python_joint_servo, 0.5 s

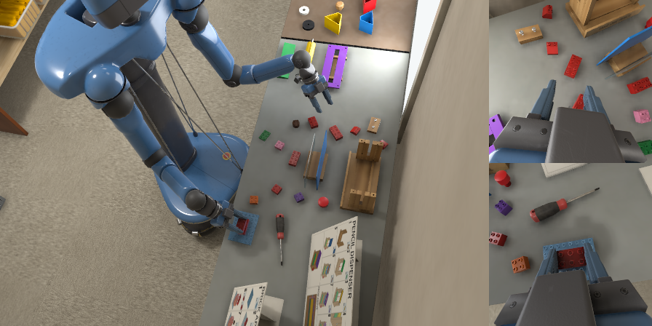R joints 14 0 112 22 -76 -31, 555 -250 77, 63 22 -74, 32 -95 0, 46. L joints 28 9 109 27 -89 -38, 562 355 116, 60 -19 -78, -30 -95 0, 50. Torso joints 616. Base. Camera 1080 -596 1779, -35 30 -89, 81 57 -13
right.servo_j([0.243, -0.005, 1.963, 0.384, -1.327, -0.541])
right.gripper.move(0.046)
left.servo_j([0.481, 0.166, 1.910, 0.464, -1.555, -0.668])
left.gripper.move(0.050)
torso.move(0.616)
base.move(0.000, 0.000, 0.000)

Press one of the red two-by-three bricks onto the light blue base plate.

right.servo_j([0.280, 0.010, 1.916, 0.412, -1.312, -0.590])
right.gripper.move(0.037)
base.move(0.000, 0.000, 0.001)
